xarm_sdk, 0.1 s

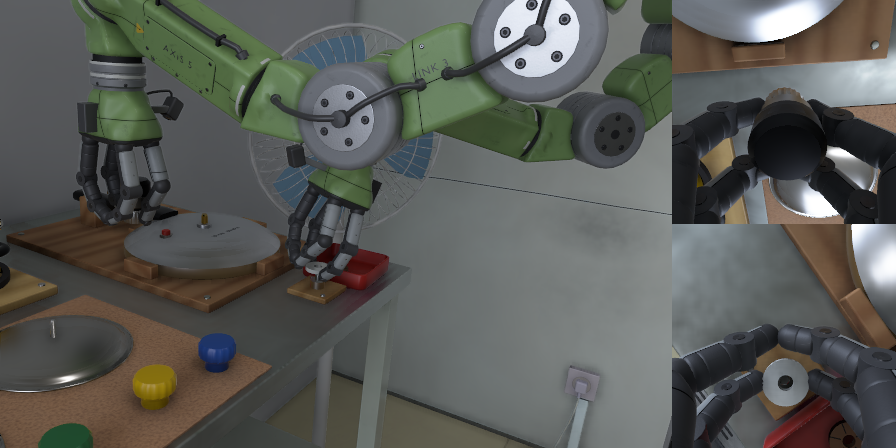R 405 92 34, 21 31 -93, 83 -56 0, 0, tips 18 -10 143, 18 4 141, -18 22 147, -18 -21 147. L 577 246 97, 0 0 -100, -99 10 0, 19, tips 18 18 145, 18 -17 145, -18 -5 140, -18 5 141. Base. Camera 38 738 321, 44 -85 -30, -88 -48 8
right.set_servo_cartesian([405.3, 92.5, 33.9, -179.9, -22.1, 55.9])
right.set_gripper_position(0)
right.move_thumb(18.4, -9.9, 142.8)
right.move_index(18.4, 4.2, 141.3)
right.move_middle(-18.4, 22.2, 146.6)
right.move_ring(-18.4, -20.7, 146.8)
left.set_servo_cartesian([577.0, 246.5, 97.3, 179.7, -0.1, -95.8])
left.set_gripper_position(127)
left.move_thumb(18.2, 17.5, 145.0)
left.move_index(18.4, -17.4, 145.0)
left.move_middle(-18.4, -4.6, 140.3)
left.move_ring(-18.4, 4.7, 140.5)
base.move(0.0, 0.0, 0.0)

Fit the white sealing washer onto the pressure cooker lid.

right.set_servo_cartesian([406.6, 91.9, 54.3, -179.9, -22.0, 53.9])
right.move_thumb(18.4, -8.5, 143.3)
right.move_index(18.4, 2.9, 141.7)
right.move_middle(-18.4, 4.3, 140.5)
right.move_ring(-18.4, -2.3, 140.9)
left.set_servo_cartesian([577.1, 246.6, 97.6, 179.7, -0.1, -95.8])
left.set_gripper_position(27)
left.move_thumb(18.3, -16.1, 126.1)
left.move_index(16.4, 29.6, 112.0)
left.move_middle(-18.4, 26.1, 118.3)
left.move_ring(-18.4, -26.1, 117.8)
base.move(0.1, -0.1, 0.0)
